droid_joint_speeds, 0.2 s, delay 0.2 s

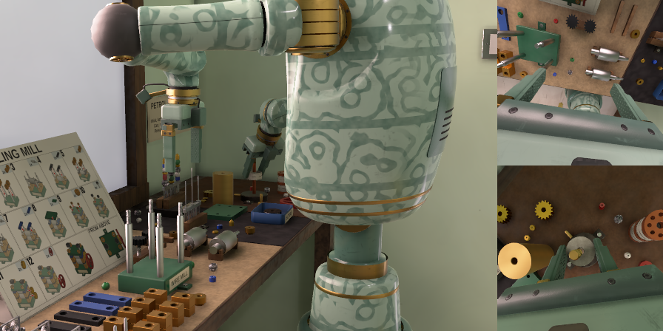R joints 12 68 -36 104 49 -68 -89, 422 -479 83, 42 -26 -87, -53 -85 0, 44. L joints 92 35 -102 124 109 -96 120, 346 118 220, 1 1 -100, 2 -100 -1, 110. Torso joints 411. Base. Camera -320 1424 491, 36 -91 -19, -93 -37 1

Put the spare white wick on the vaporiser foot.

[0.00, -0.13, -0.05, -0.18, -0.15, 0.13, -0.05, 0.64, 0.00, 0.00, 0.00, 0.00, 0.00, 0.00, 0.00, 0.00, 0.000, 0.000, 0.000, 0.00]
